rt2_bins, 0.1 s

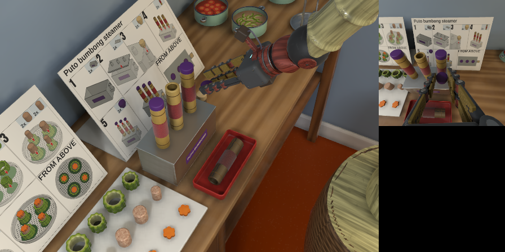R 519 11 223, 74 16 -65, 21 -98 1, 31. Camera 52 602 964, 44 -47 -77, -78 -63 -6

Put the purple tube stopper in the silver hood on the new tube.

0 131 136 140 128 128 128 209
